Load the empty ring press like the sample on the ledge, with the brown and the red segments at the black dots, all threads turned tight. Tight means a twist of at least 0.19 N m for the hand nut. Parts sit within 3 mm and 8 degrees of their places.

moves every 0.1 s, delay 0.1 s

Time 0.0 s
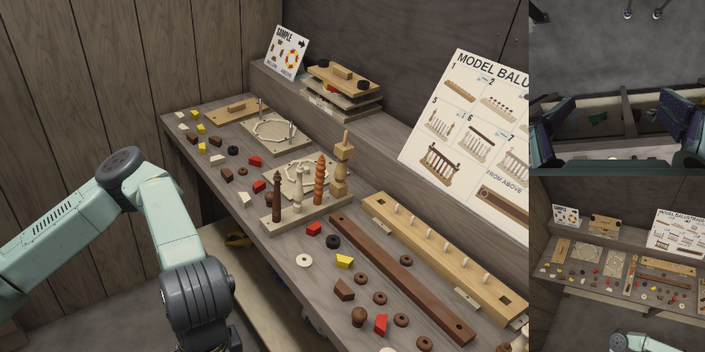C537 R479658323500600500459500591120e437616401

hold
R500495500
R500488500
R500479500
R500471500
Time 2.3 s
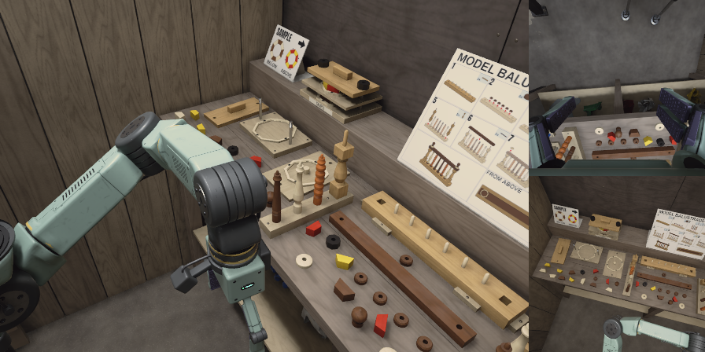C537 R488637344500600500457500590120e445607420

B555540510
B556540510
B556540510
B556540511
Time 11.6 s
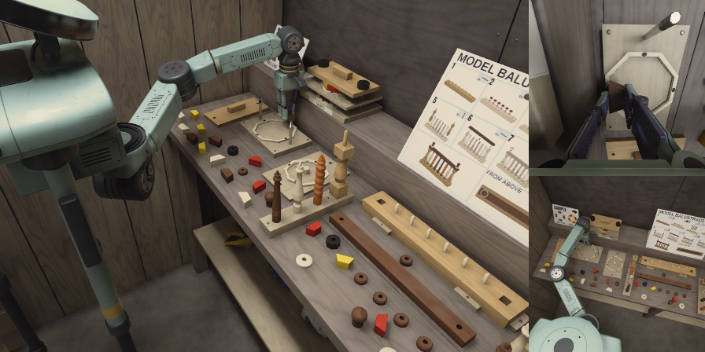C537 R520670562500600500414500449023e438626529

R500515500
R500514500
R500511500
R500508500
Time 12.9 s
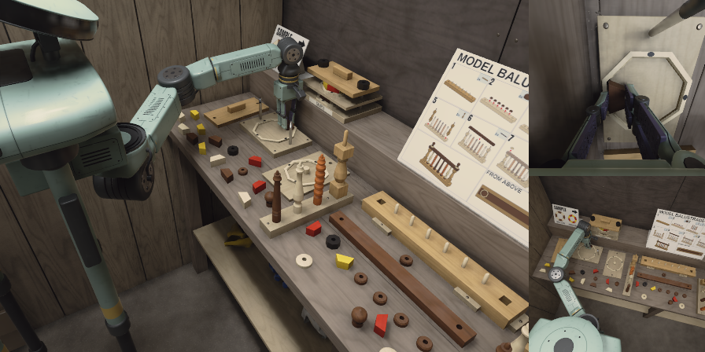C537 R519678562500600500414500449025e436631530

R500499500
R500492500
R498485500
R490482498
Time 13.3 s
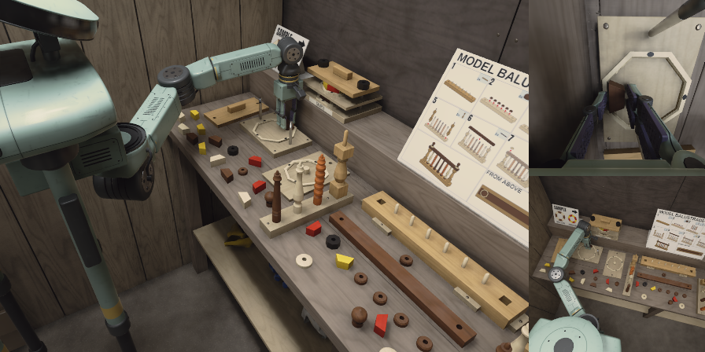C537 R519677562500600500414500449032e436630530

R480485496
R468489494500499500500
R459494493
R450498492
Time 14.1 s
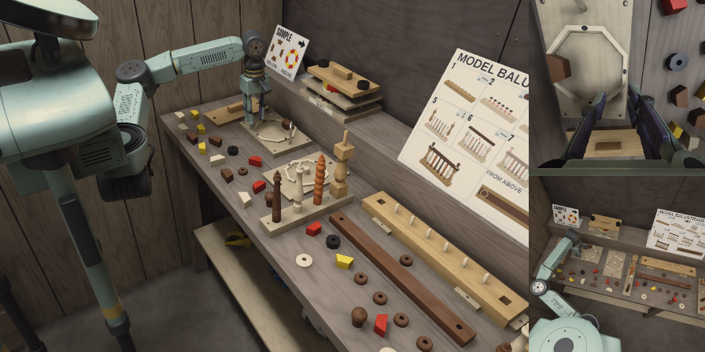C537 R492670557501600501415501448035e404626530

R445504490e448500484
R445504491499499500500
R444504491499498501500
R448503491
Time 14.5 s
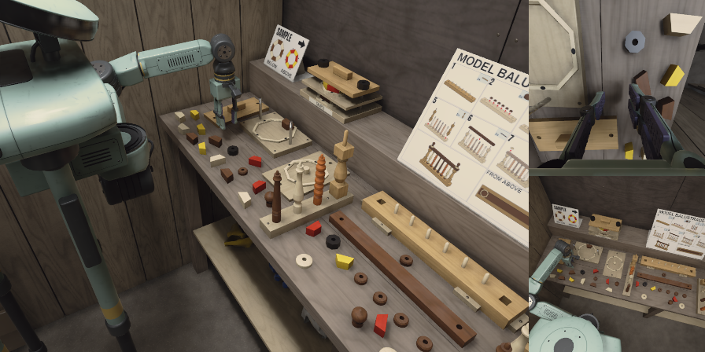C537 R469672553500600501415501447038e381625523

R453504491
R460503493499499500500
R468502494
R479502496
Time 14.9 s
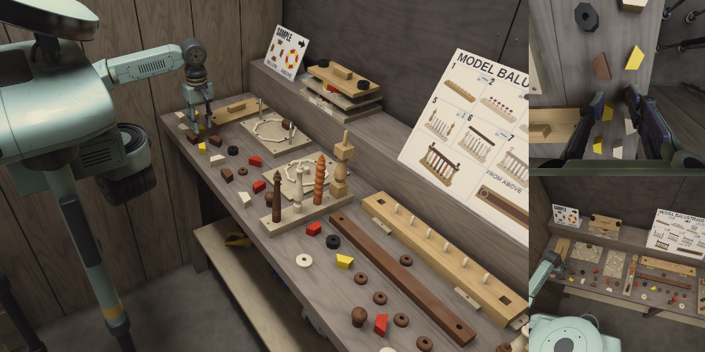C537 R446673549500600500417500445038e364627513

R487502498
R494500500
R498500500
hold
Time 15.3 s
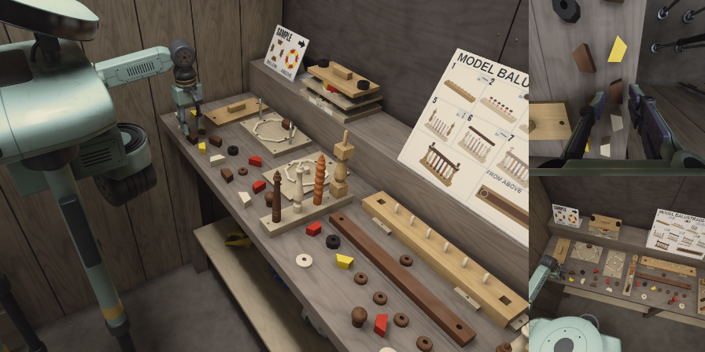C537 R440674547500600500417500445038e359628509

hold
R500505502500498500500
R499510503500496500500
R499515503500496501500
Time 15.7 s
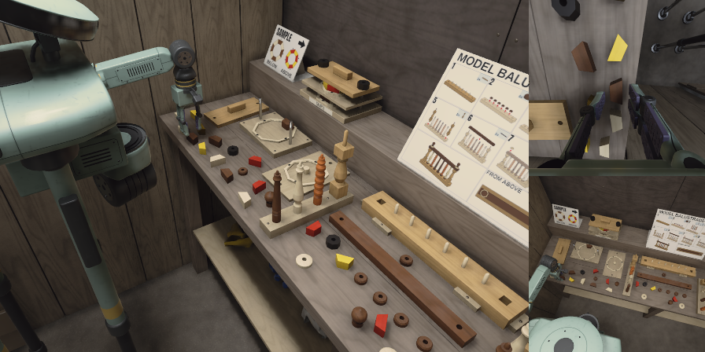C537 R440675548500600500418500443038e359629509

R500517502500497501500
R500516501
R500511500500500500462
R500506500
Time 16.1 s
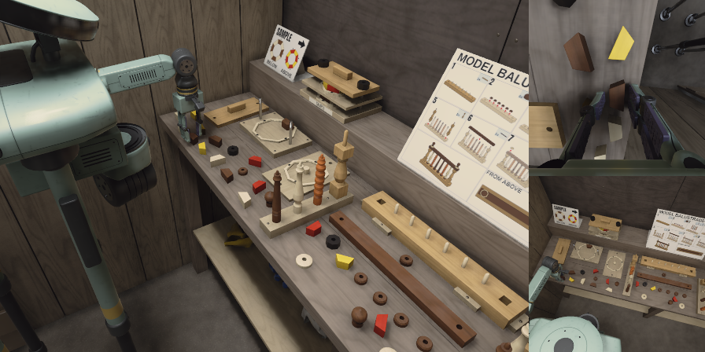C537 R439682549499600500420499440038e359631510

hold
R500501500
hold
hold
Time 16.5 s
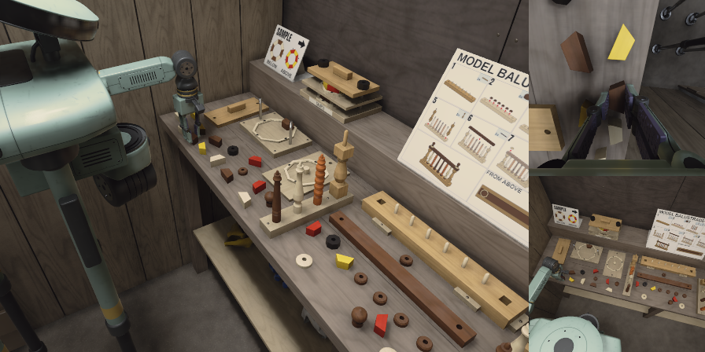C537 R439683549499600500420499440024e359632510

hold
R500492500
R502484500500501500500
R509478502500506500500
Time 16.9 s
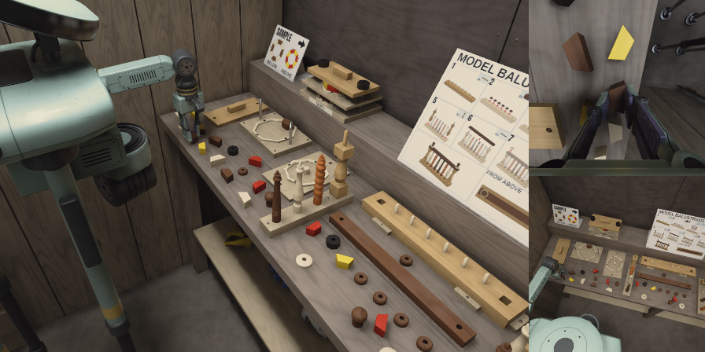C537 R439681549499600500420499441023e359631510

R518476504500514500500
R531480507500523500500
R541485510500530500500e535486521
R548491512500536500500e541483521
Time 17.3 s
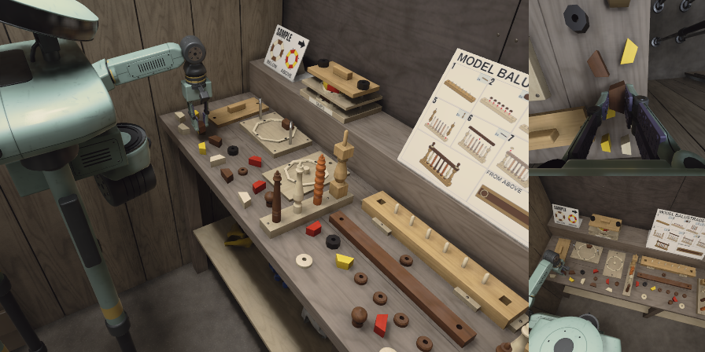C537 R449672551499600500407499463023e366628514

R550494512501538499500e545491522
R551497512501539499500e546502522
R552498513500539499500e548505520
R552499513500539500500
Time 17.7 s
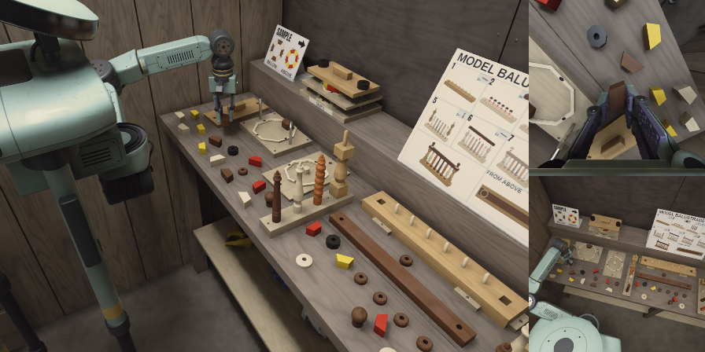C537 R468669555499600500401499510023e385624524

R552499513501539500500
R548500513501537499500
R543500513501533499500
R535501513501527499500
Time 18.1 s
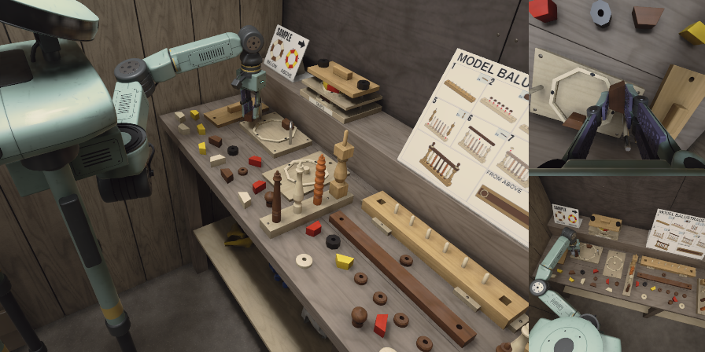C537 R491669561499600499425500567023e407625530

R526501512501521499500
R517502510501515499500
R510501507501509500500
R504501504500504500500
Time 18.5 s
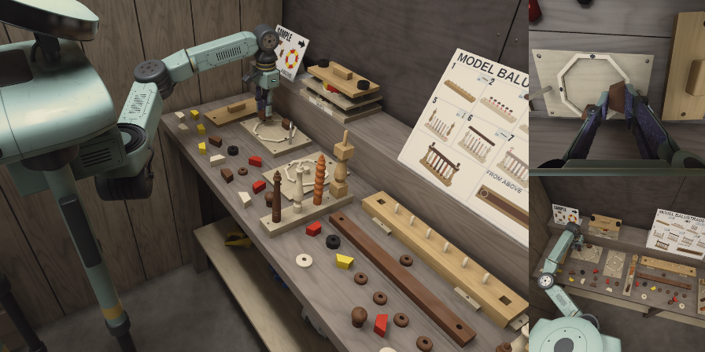C537 R502669566500600500447500585023e420627531

hold
hold
R500500500
R500501500
R500507500501500500500
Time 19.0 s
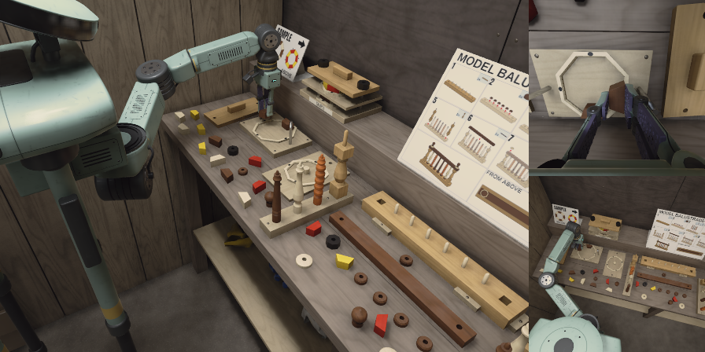C537 R502669566500600500449500586023e422627531

R499513501
R499515501
R500514500
R500511500
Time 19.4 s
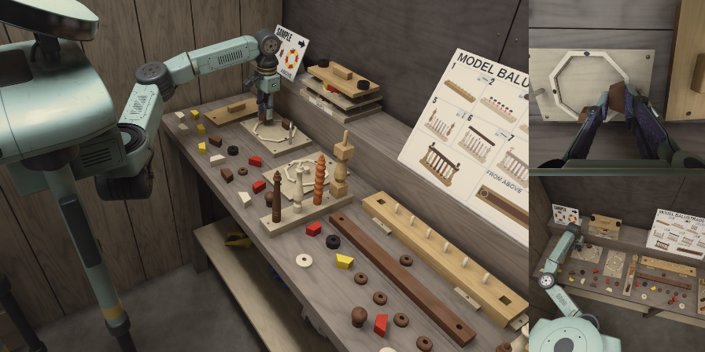C537 R502673567499600501449499586023e421629531

R500508500
R500506500
R500505500
R500503500
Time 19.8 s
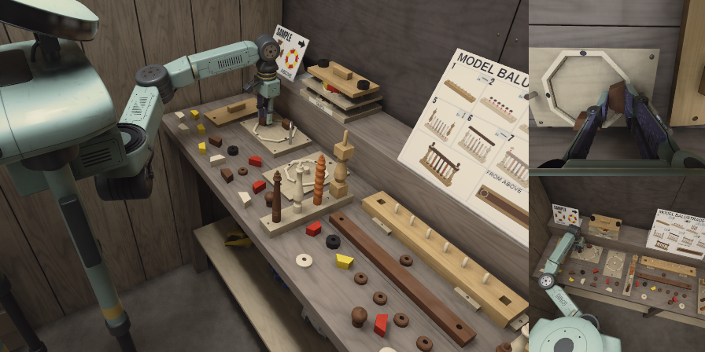C537 R502677567500600501449499586023e420631532

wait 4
R499501500
hold
hold
R499501500500500500510
R499501500500500500509
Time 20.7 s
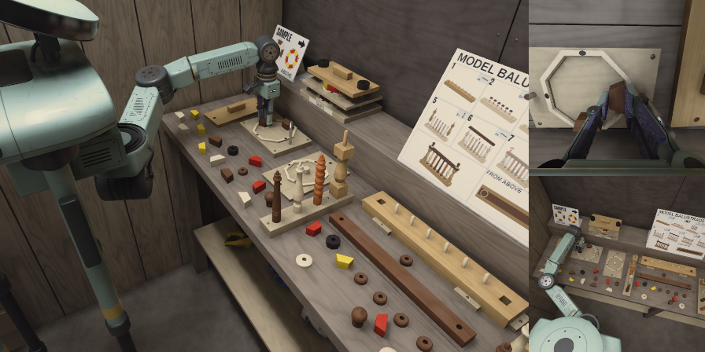C537 R502678567500600501449499586023e420631532

hold
hold
R501495500
R500487500
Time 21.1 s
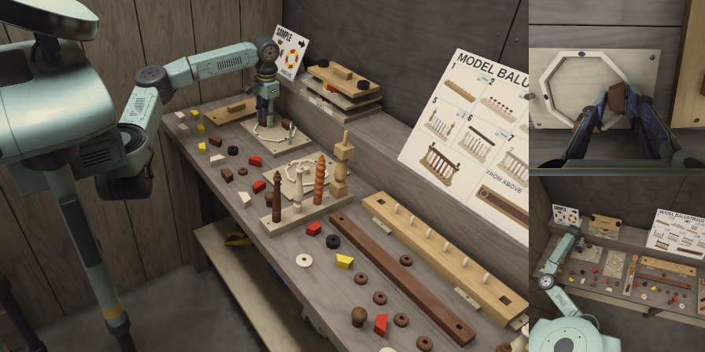C537 R502678567500600501449499586032e419631532

R497481496500497500500
R492478491500493500500
R483482491500487500500
R471490496500481500500
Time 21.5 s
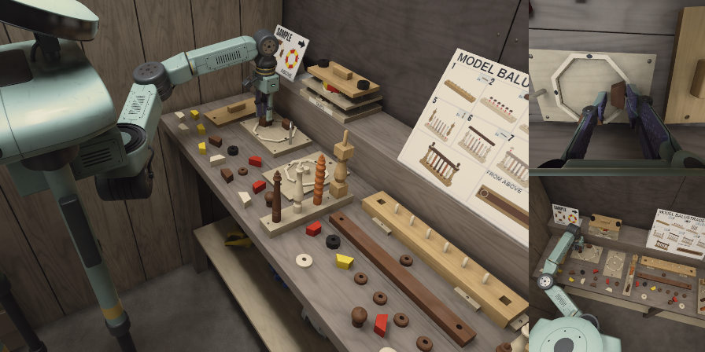C537 R501671565500600501445499583032e418628531

R460497503499476500500
R450501510499471500500
R445503515500469500500
R442504518500467500500
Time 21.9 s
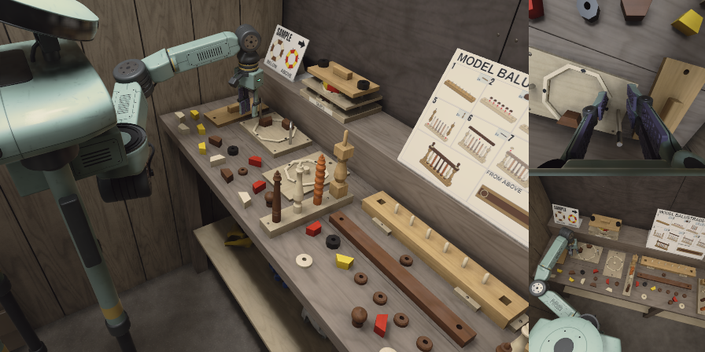C537 R485669566500600501420500560032e404626530

R443504518499467500506
R441505519499466500500
R443505518500468500500
R442505518500467500500
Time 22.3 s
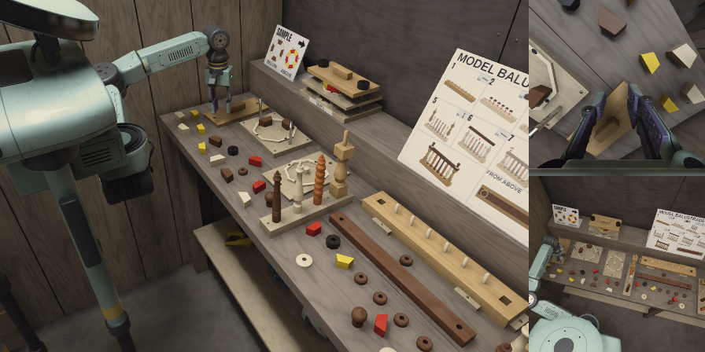C537 R463671572500600501402500521035e385626525

R445505517500468500500
R448505516500471500500
R455504515500475501500
R465503512500480501500
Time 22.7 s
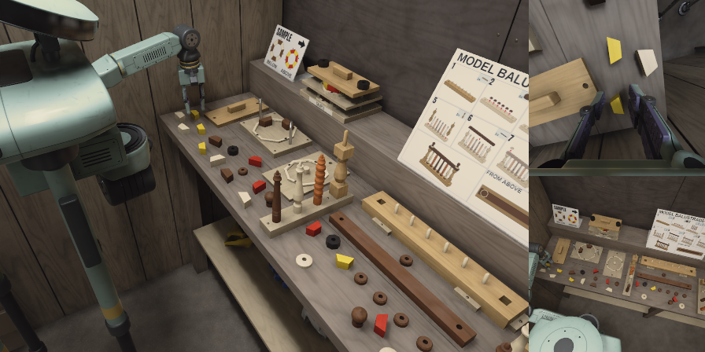C537 R436673580501600501405501469038e372627518

R474503508500485500500
R484502505500491500500
R491501503500495500500
R497500501500498501500
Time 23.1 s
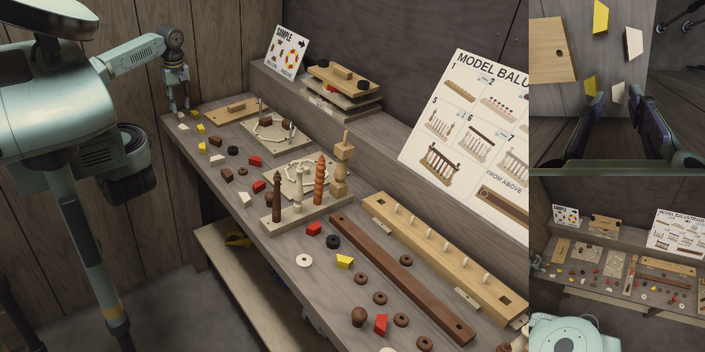C537 R424674584501600500415501448038e367628515

hold
hold
hold
R501506501
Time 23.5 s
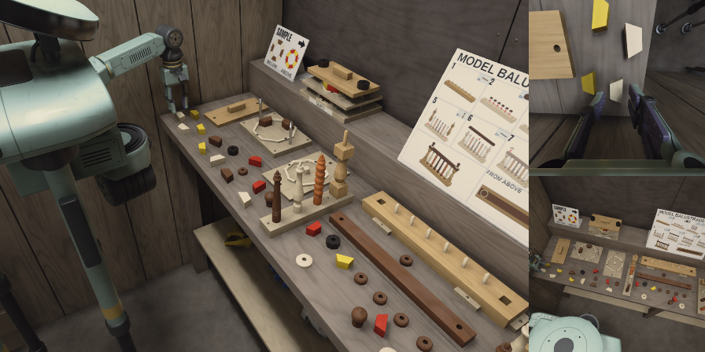C537 R423674584500600500416500446038e367627515

R501513502
R501517501
R500516500
R500512500
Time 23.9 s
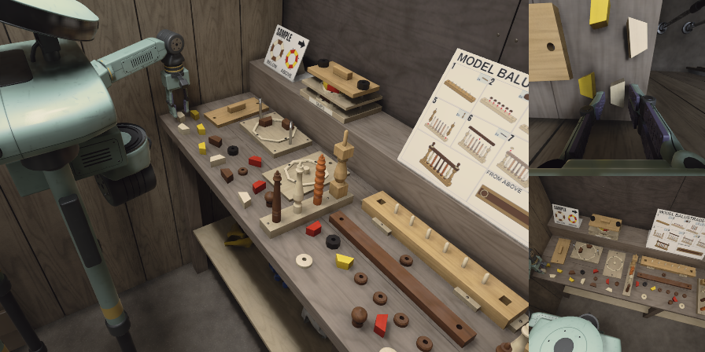C537 R424679585500600500416500446038e367629516

R500507500500501499462
R500504500
R500503500500500500500
hold
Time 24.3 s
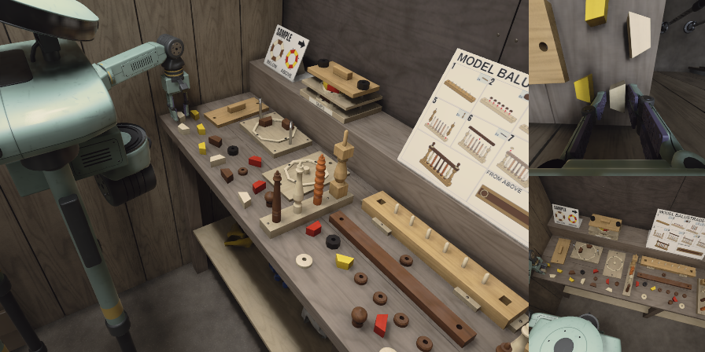C537 R424683585500600500415501447032e366632515

hold
hold
hold
hold
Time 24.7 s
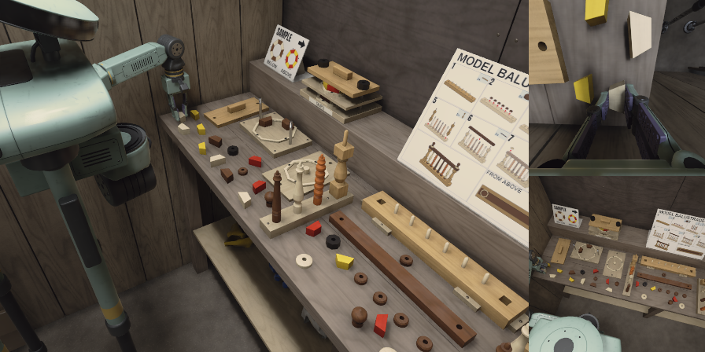C537 R424683585500600500415500447023e366632516

R500492500
R502483499
R511477496500503500500
R522476492500507500500
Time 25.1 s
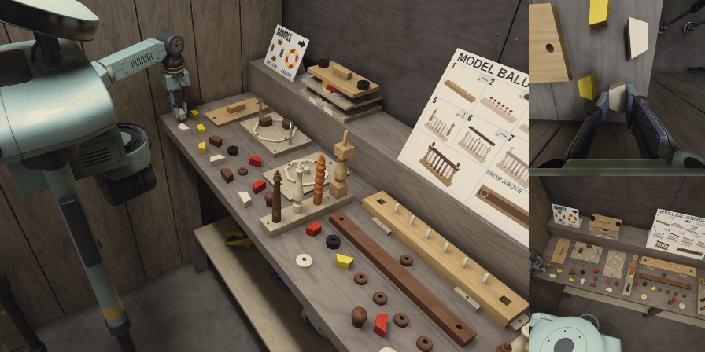C537 R424680585500600500415500447023e367630516

R535480487500512500500
R546485483500516500500
R553491481500517500500
R556495480500518500500
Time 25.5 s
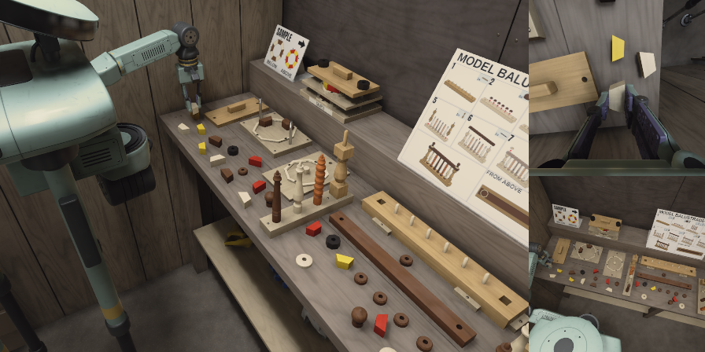C537 R440670579500600501407500464023e373626518

R557497480500519500500
R557498479500519500500
R557498479500518500500
R556498480500518499500
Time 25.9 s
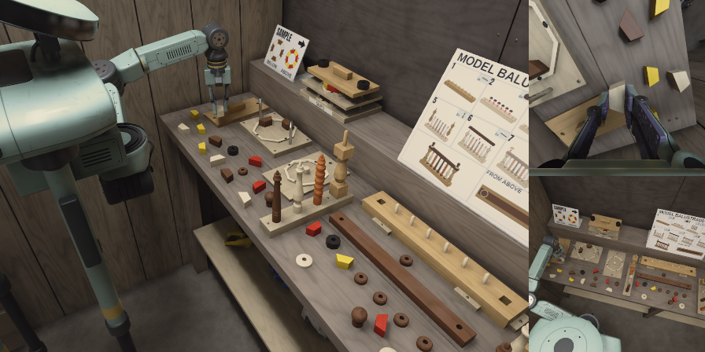C537 R465669570499600500400499491023e386624525

R553499481500517499500
R550499482500516499500
R543500485500514500500
R534500488500511500500
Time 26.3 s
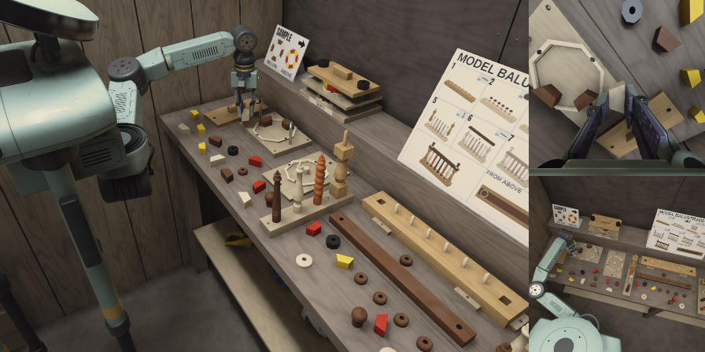C537 R485669563500600500401500513023e402624529

R523501493500507499500
R513501496500504499500
R506500498
R502500499500501500500
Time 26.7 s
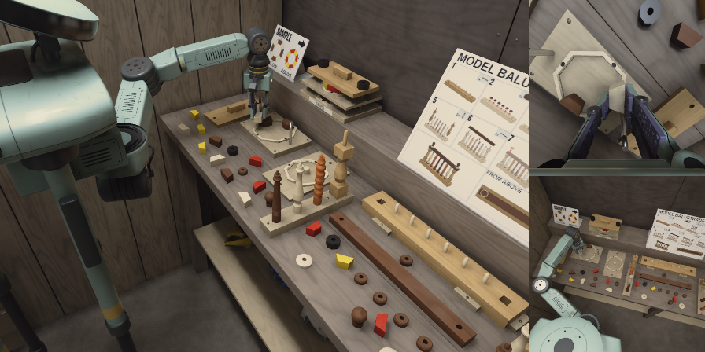C537 R496669559500600500403500524023e411624530

hold
hold
R500504499
R500508498
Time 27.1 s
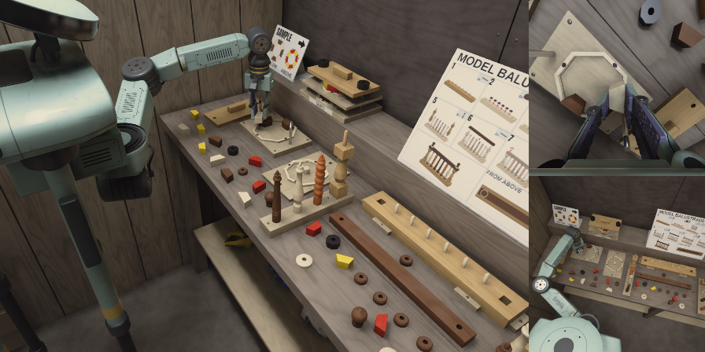C537 R496669559500600500403500525023e412624530

R500512499
R500513500
R500511500
R501507501
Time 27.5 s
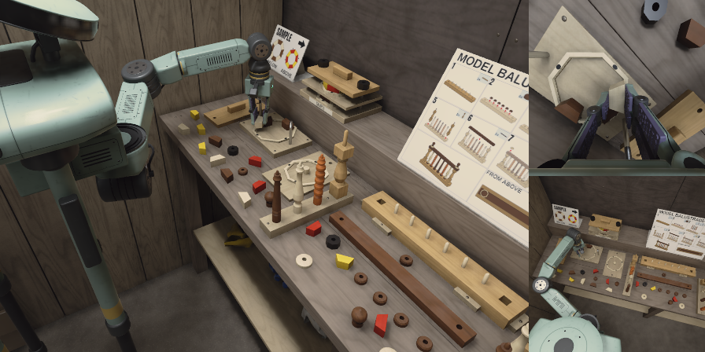C537 R496674559500600500403500525023e411626531

R501503503
R501502503
R501502502
R501503501
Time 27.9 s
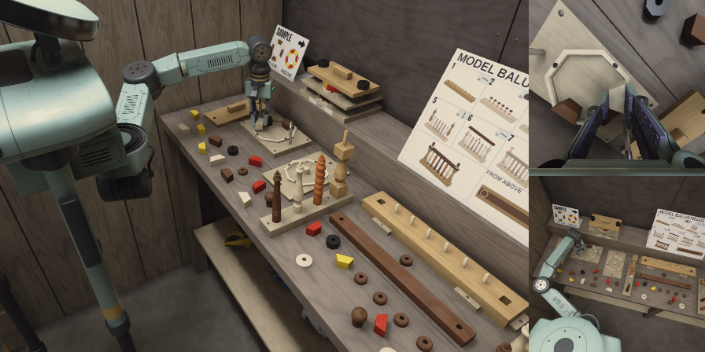C537 R497676560500600500403500525023e412628531

R500503500
R500504499
R500504499
R500504500
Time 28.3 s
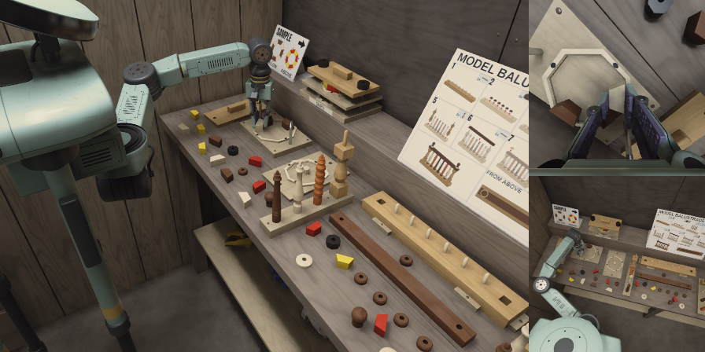C537 R497677560500600500403500525023e412628531

hold
hold
R500501500500500500510
R500501500500500500509
hold
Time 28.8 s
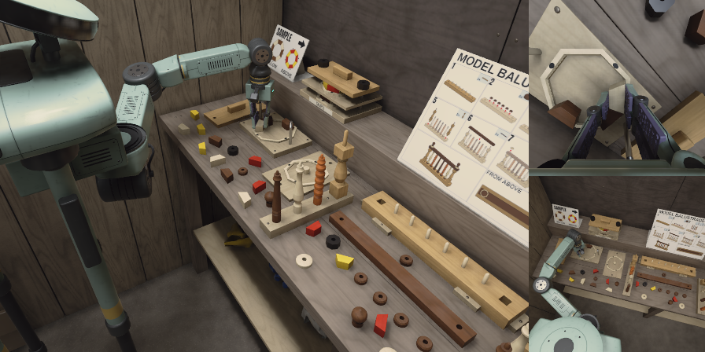C537 R497678560500600500403500525024e411629531

hold
R500498500
R499492500
R498485499500498500506
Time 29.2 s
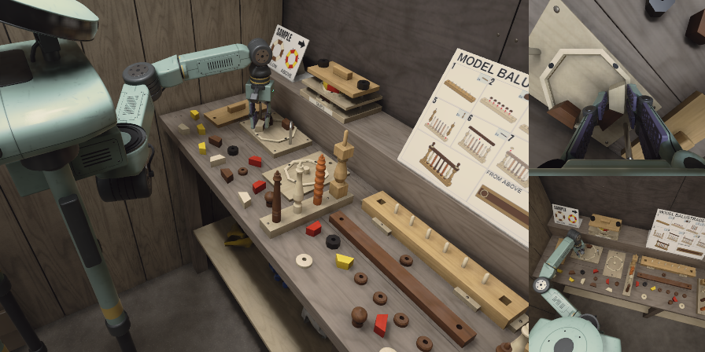C537 R497678560500600500403500525032e411629531

R491483496500492501500
R483485493500485501500
R473491489500478500500
R465497486500471500500
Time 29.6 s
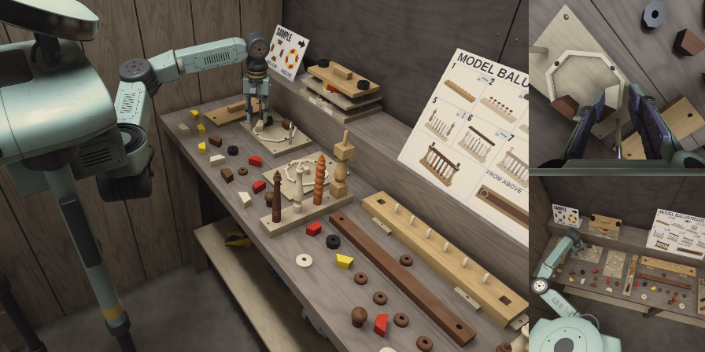C537 R493672558499600500401499514038e408625530

R461502484500466500500
R459504483499463500500
R458505483499464500500
R461505484499467500500
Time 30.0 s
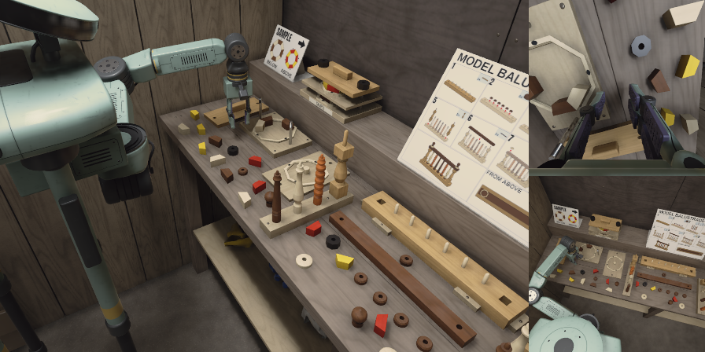C537 R477672551500600501406500467038e391622526

R467505486499472500500
R473504489499477500500
R482503492500484500500
R489502495500490501500
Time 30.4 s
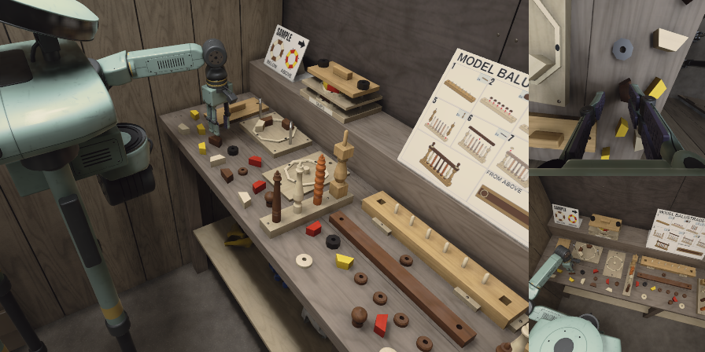C537 R463674545501600500428501431038e376621519

R495501498499495501500
R498500500
hold
hold
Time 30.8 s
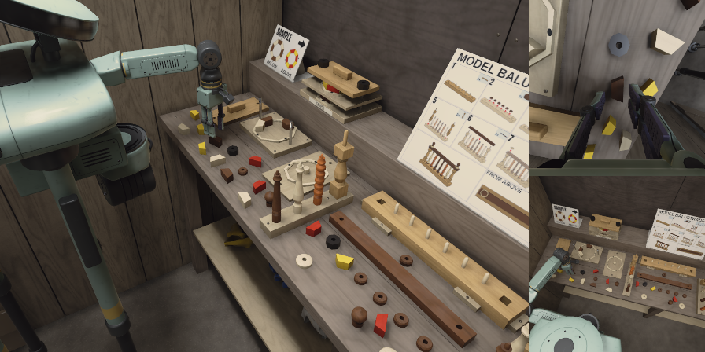C537 R460674544500600500435500424038e374620517

R500508499
R500515499
R500518500
R500516500
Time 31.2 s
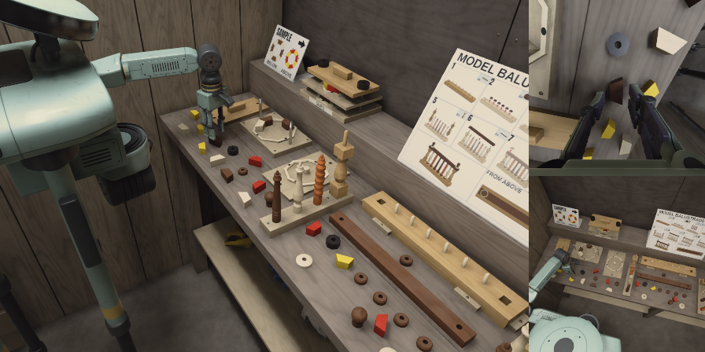C537 R459676544500600500435499424038e373622518

R500512500
R500508500500501499462
R500504500
R500502500500500500500
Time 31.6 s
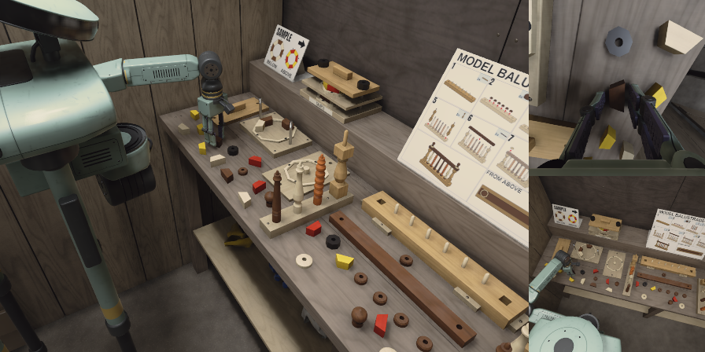C537 R460682544500600500434500425038e373624518

R500501500
hold
hold
hold
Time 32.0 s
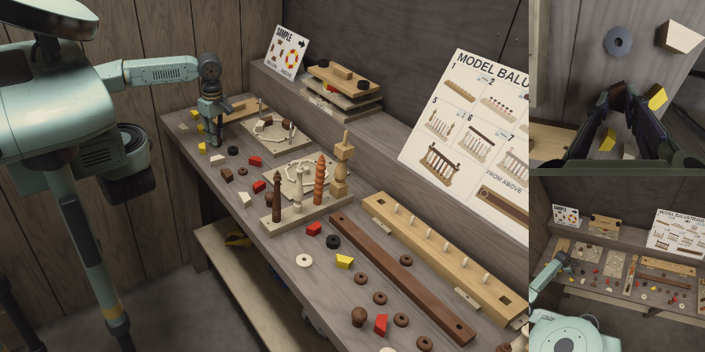C537 R460683544500600500434500425023e373625518

hold
R501492500
R503483500
R511477501500503500500
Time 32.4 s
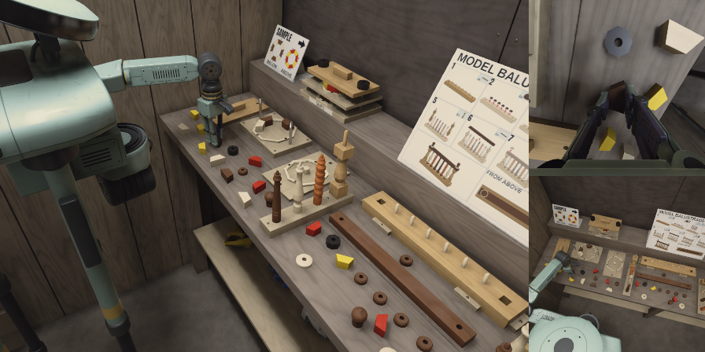C537 R460682544500600500434500425023e373624518

R522477503500506500500
R536481506500509500500
R547484507501511500500
R552489507501513500500
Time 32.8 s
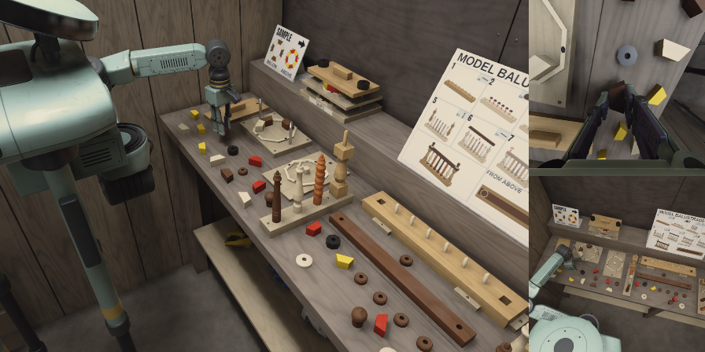C537 R466674545500600499430500429023e382620521

R551493507501513500500
R545496507500511499500
R537499506501509499500
R525501504501506499500
